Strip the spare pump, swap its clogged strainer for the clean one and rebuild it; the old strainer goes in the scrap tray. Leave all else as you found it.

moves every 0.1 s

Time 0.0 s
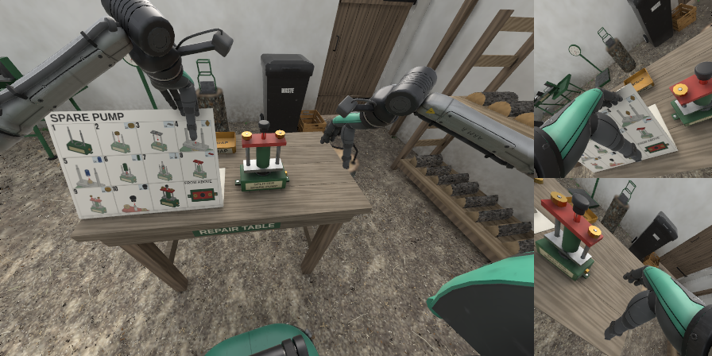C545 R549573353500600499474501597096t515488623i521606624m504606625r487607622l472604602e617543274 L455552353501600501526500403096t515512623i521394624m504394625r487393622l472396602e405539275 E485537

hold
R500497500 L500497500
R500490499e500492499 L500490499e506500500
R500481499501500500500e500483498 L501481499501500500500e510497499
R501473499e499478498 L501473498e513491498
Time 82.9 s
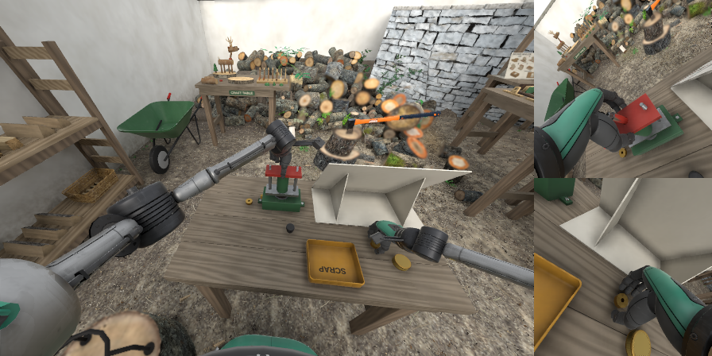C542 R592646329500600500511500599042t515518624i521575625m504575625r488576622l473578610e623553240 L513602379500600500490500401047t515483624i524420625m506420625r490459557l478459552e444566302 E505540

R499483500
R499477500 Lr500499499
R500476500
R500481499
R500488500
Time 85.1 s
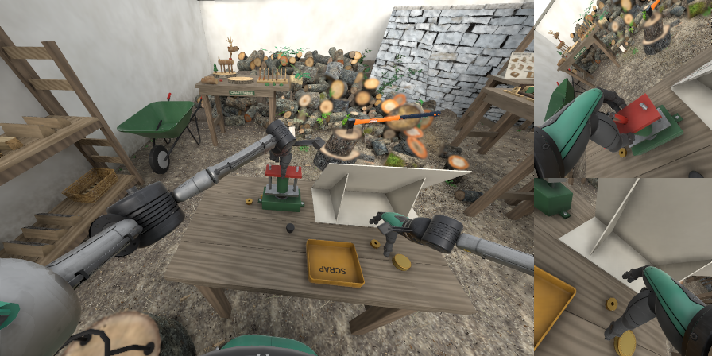C542 R592635329500600500511500599096t515488623i524605624m507606625r490540567l478539561e625548237 L513602379500600500490500401047t515483624i524420625m506420625r490458556l478458551e444566303 E505540

R476462504500500499500t500511501i500486501m500489500 L500475500
R468451506t500511500i500488500m500488500 L500465499
R466450505t500510500i500489500m500488500 L499462499
R467450506t500509500i500496500m500488500 L500463499
R468450506t500505500i500496500m500495500e497494517 L499464498
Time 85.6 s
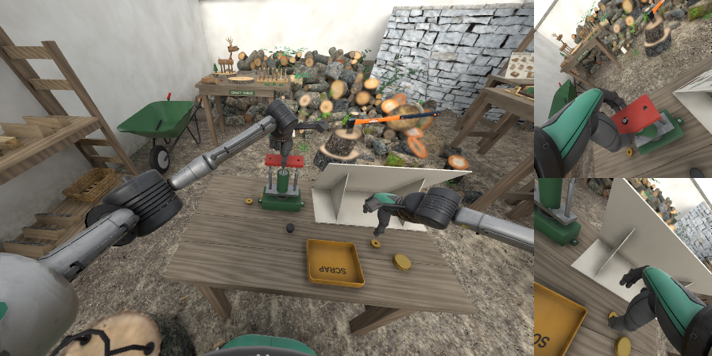C542 R578613332501600500511500599065t515507625i524586626m506588625r490540566l479539560e625546240 L513588379500600500490500401047t514483624i524421625m506421625r490457556l478458551e444560305 E505540

R467450506t500499500i499500500m500499500e496496520 L494466489
R467449506500500499500t500510499i499493499m500496499r500501499l500500499e495497523 L486469479
R466450505t500501500i500499500m500498500r500501500l500500499 L478484468
R466449505t500511499i500494500m500493499 L473502462
R466450505t500497500i501502500m500501500r500500501l500500501 L474522463e463521485
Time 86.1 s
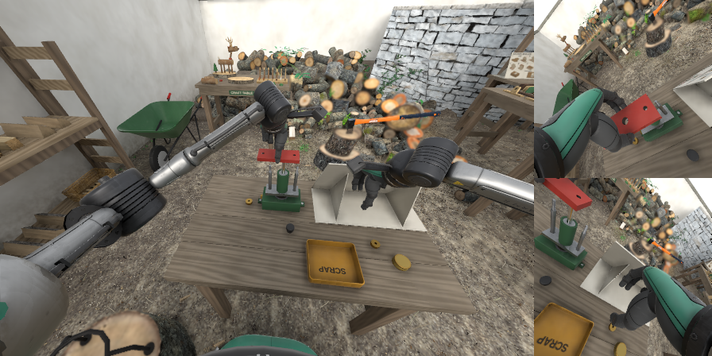C542 R562588335502600500511500599055t515513624i523582625m506583625r490541565l479539559e621544252 L506579368500600501490501401047t514483624i524421625m506421625r490457556l478458551e434561304 E505540

R467451507m500501500 L478534468e466522482
R466453511 L483543474e472522481
R463458516500499499500 L486546477e476522480
R460468523 L487547480e479520480
R457478531 L487548481e480518479
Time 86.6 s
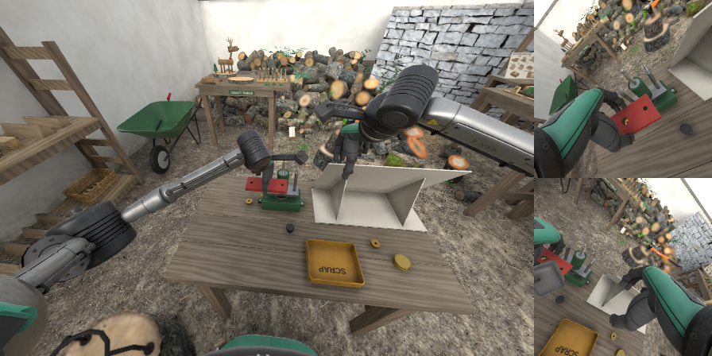C542 R544567342503600500510500599058t515510624i524583625m506584625r490540566l478539560e610541272 L497600355500600501490501401047t514483624i524421625m506421625r490457556l478458551e419572294 E505540

R458491538500500499500 L487547482e482516479
R460502542 L488547481e483515479
R463511544 L488547482e485514479
R465516544501500499500 L489548482e487513480
R466517545 L491548487e492512483
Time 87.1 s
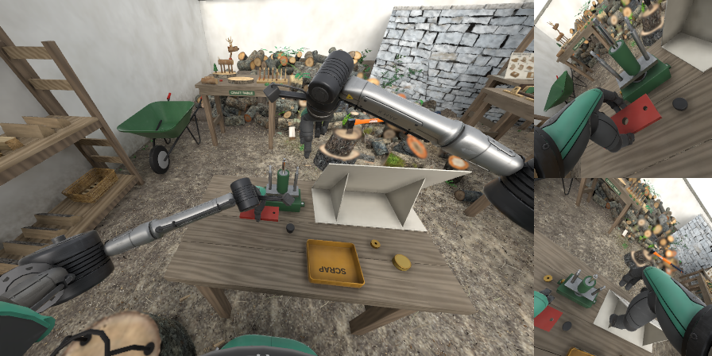C542 R524568362505600499510501599058t515510624i524583625m506584625r490540566l478539560e588540290 L491625347500600500490500401047t514483624i524421625m506421625r490457556l478458551e412580283 E505540

R468520543 L495548490e498512486
R474529536 L497537495e502509491
R481537527 L500523498
R491533515501500499500 L500511500
R498521505 L501505499
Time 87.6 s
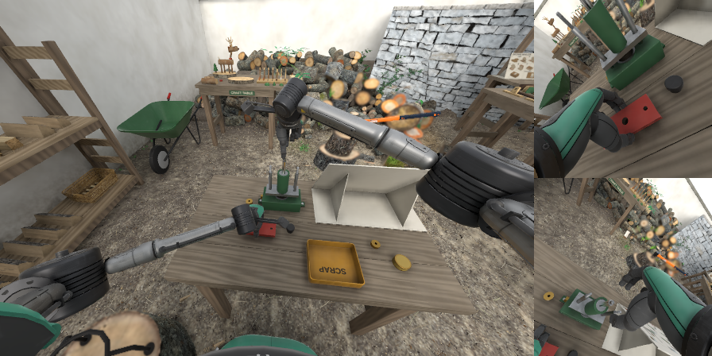C542 R512582378506600498510501599058t515510624i524583625m506584625r490540566l478539560e571543297 L490643344500600500490500401047t514483624i524421625m506421625r490457556l478458551e412584279 E505540

R502509500 L500500500500500500500
R502504499 L501499499
hold
R500501500
hold
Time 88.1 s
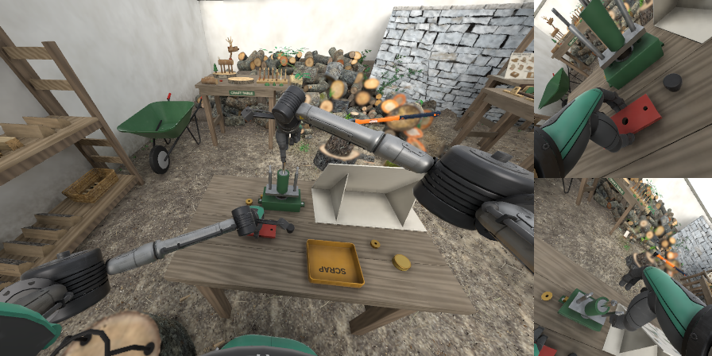C542 R512584379506600499510500599058t515510624i524583625m506584625r490540566l478539560e571544297 L490644344500600500490500401047t514483624i524421625m506421625r490457556l478458551e412585279 E505540

L500497500
hold
Lt505454482m500524493
hold
R500499498
hold
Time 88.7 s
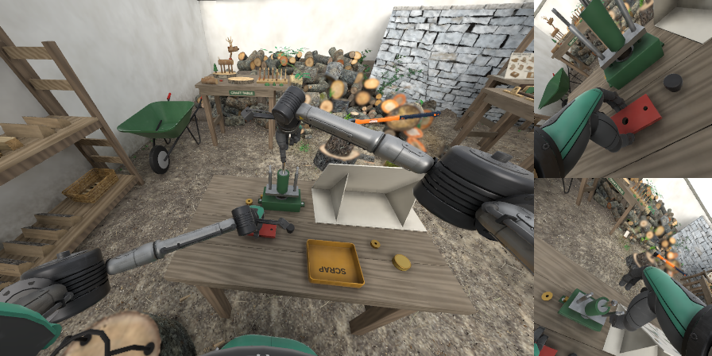C542 R512584378506600499510500599058t515510624i524583625m506584625r490540566l478539560e571544297 L490644344500600500490500401047t514483624i524421625m507421625r490457556l478458551e412585279 E505540

hold
hold
R501518500 L500504500
R502537500501500501500 L499510500t503465489i498519496m499518495
R503550500 L500509499t501488498i499506499m500506499
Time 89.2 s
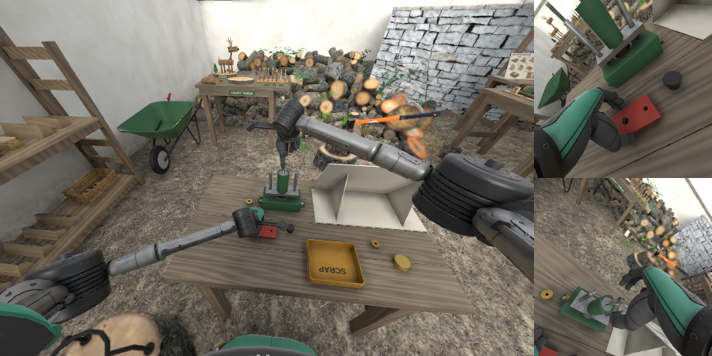C542 R513594378505600500510500599058t515510624i524583625m506584625r490540566l478539560e571547296 L490647344500600500490500401047t514483624i524421625m507420626r490457556l478458551e413585279 E505540

R502547500 Lt500501500i500499500m500499500
R501537499 Lt500501500
R500524499 L499498499t500501500i500498500m500498500
R500511500 Lt500501500i500498500m500498500
L499499499t501505500i500494500m500495500r500501501l500501501
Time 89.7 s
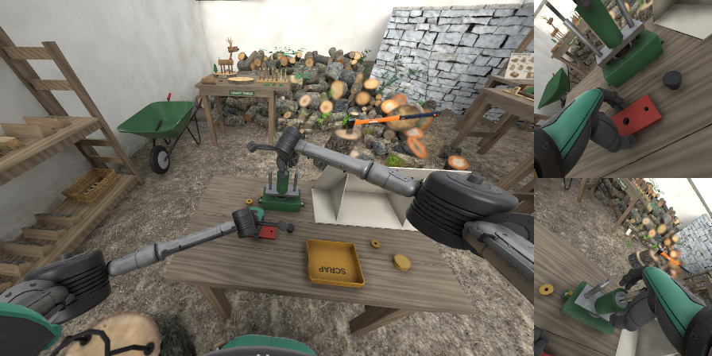C542 R513608379505600500510499599058t515510624i524583625m506584625r490540566l478539560e571553295 L490646344500600500490500401054t514487624i524418625m507418626r490457556l478458551e413585279 E505540

Lt501511500i500490500m500490500r500501502l500500503
Rt500503500i500497500m500497500 Lt501508500i500492500m500492500r500502506l500501503
Rt500509500i500491500m500492500 Lt500504500i500497500m500497500r500501504l501502506
Rt500512500i500487500m500488500 Li500502500m500502500
Rt500511500i500488500m500488500 Lt500499500i500503500r500502503l500500503
